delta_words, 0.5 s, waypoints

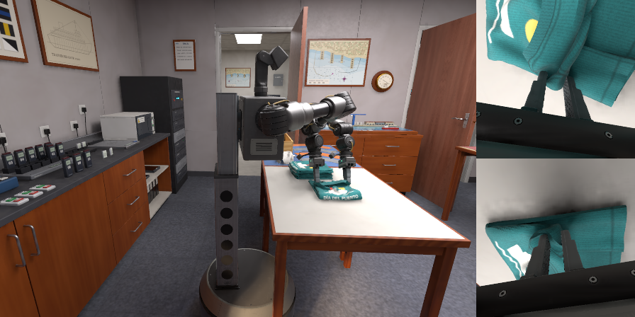R 425 462 1223, 6 95 -30, 7 30 95, 18. L 587 462 1218, -2 90 -43, 5 43 90, 25. Base. Camera 509, 0 27 96, 100 0 0

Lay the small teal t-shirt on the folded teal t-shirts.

R left 1 up 4 near 14 tipaway 0 open 26 L left 1 up 6 near 13 open 19 B500500500
